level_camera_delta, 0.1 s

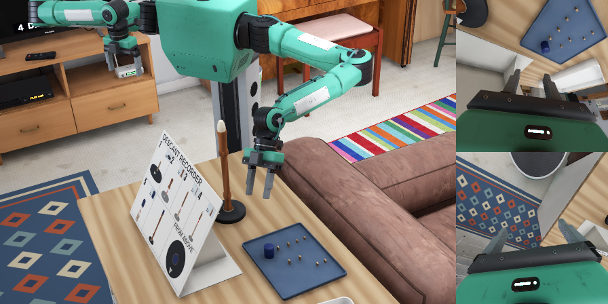R -413 857 1914, 0 100 0, 87 0 -49, 110. L 19 1012 1370, -21 83 -52, 78 -18 -60, 50. Base. Camera 1180, -3 54 84, 100 6 0

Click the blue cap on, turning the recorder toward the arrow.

R500499500500500500500 L505512474515503492500 B500500500
